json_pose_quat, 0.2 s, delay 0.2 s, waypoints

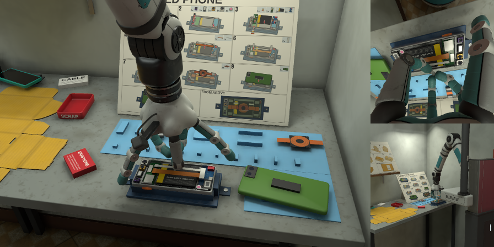R 530 -32 47, 5 -4 -100, 80 60 2, 13, tips 0 -15 132, 104 -34 136, 9 11 133, -9 12 132, -103 -33 137. Base. Camera 81 -281 485, 74 37 -57, 42 -91 -4
{"arm": {"position": [0.530, -0.032, 0.047], "rotation": [0.031, 0.446, 0.894, -0.005], "gripper": 0.013, "thumb": [0.000, -0.015, 0.132], "index": [0.104, -0.034, 0.136], "middle": [0.009, 0.011, 0.133], "ring": [-0.009, 0.012, 0.132], "little": [-0.103, -0.033, 0.137]}, "base": [0.000, 0.000, 0.000]}

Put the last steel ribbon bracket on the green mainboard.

{"arm": {"position": [0.512, -0.012, 0.047], "rotation": [0.032, 0.559, 0.828, -0.001], "gripper": 0.011, "index": [0.104, -0.033, 0.136], "middle": [0.008, 0.011, 0.133], "ring": [-0.008, 0.012, 0.133], "little": [-0.103, -0.033, 0.136]}}
